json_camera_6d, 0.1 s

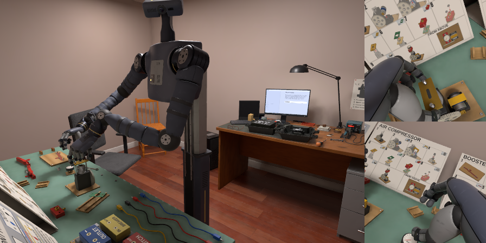R -586 140 1183, 7 92 -38, -53 -29 -80, 46, tips 15 16 124, 24 77 126, 7 77 126, -10 40 66, -21 39 60. L -452 174 1001, -17 90 39, 66 -20 73, 39, tips 15 -10 124, 15 -81 125, 6 -45 62, -10 -43 56, -22 -42 51. Base. Camera 1383, -2 -97 -23
{"right": {"position": [-0.586, 0.140, 1.183], "rotation": [0.843, -0.255, -0.474, -0.534, -0.286, -0.796], "gripper": 0.046, "thumb": [0.015, 0.016, 0.124], "index": [0.024, 0.077, 0.126], "middle": [0.007, 0.077, 0.126], "ring": [-0.010, 0.040, 0.066], "little": [-0.021, 0.039, 0.060]}, "left": {"position": [-0.452, 0.174, 1.001], "rotation": [-0.737, -0.379, 0.560, 0.655, -0.197, 0.729], "gripper": 0.039, "thumb": [0.015, -0.010, 0.124], "index": [0.015, -0.081, 0.125], "middle": [0.006, -0.045, 0.062], "ring": [-0.010, -0.043, 0.056], "little": [-0.022, -0.042, 0.051]}, "base": [0.000, 0.000, 0.000]}

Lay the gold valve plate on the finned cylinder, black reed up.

{"right": {"position": [-0.586, 0.140, 1.183], "rotation": [0.843, -0.255, -0.474, -0.534, -0.286, -0.796], "gripper": 0.046, "thumb": [0.015, 0.016, 0.124], "index": [0.024, 0.077, 0.126], "middle": [0.007, 0.078, 0.125], "ring": [-0.010, 0.040, 0.066], "little": [-0.021, 0.039, 0.060]}, "left": {"position": [-0.452, 0.179, 1.002], "rotation": [-0.737, -0.379, 0.560, 0.655, -0.196, 0.730], "gripper": 0.024, "thumb": [0.016, -0.022, 0.123], "index": [0.016, -0.069, 0.124], "middle": [0.006, -0.045, 0.062], "ring": [-0.010, -0.043, 0.056], "little": [-0.021, -0.041, 0.051]}, "base": [0.000, 0.000, 0.000]}
